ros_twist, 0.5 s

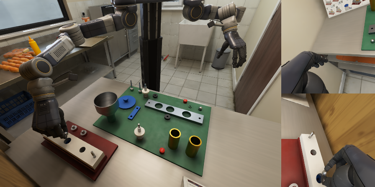R 560 -559 935, 0 0 -100, 100 7 0, 4, tips 15 33 124, 16 59 125, 7 45 63, -10 42 56, -22 42 51. L 403 248 1012, 0 0 -100, -100 0 0, 96, tips 15 12 123, 21 -106 124, 4 -106 125, -13 -107 122, -28 -104 102. Base. Camera 898 -341 1321, -76 17 -63, 26 96 -6

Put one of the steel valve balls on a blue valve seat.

right_twist: {linear: {x: -0.002, y: -0.019, z: -0.042}, angular: {x: -0.01, y: 0.00, z: -0.03}}
right_gripper: {position: 0.000}
right_thumb: {thumb_x: 0.000, thumb_y: 0.000, thumb_z: 0.000}
right_index: {index_x: 0.000, index_y: 0.000, index_z: 0.000}
right_middle: {middle_x: 0.000, middle_y: 0.000, middle_z: 0.000}
right_ring: {ring_x: 0.000, ring_y: 0.000, ring_z: 0.000}
right_little: {little_x: 0.000, little_y: 0.000, little_z: 0.000}
left_twist: {linear: {x: 0.000, y: 0.000, z: 0.000}, angular: {x: 0.00, y: 0.00, z: 0.00}}
left_gripper: {position: 0.096}
left_thumb: {thumb_x: 0.000, thumb_y: 0.000, thumb_z: 0.000}
left_index: {index_x: 0.000, index_y: 0.000, index_z: 0.000}
left_middle: {middle_x: 0.000, middle_y: 0.000, middle_z: 0.000}
left_ring: {ring_x: 0.000, ring_y: 0.000, ring_z: 0.000}
left_little: {little_x: 0.000, little_y: 0.000, little_z: 0.000}
cmd_vel: {linear: {x: 0.000, y: 0.000}, angular: {z: 0.000}}
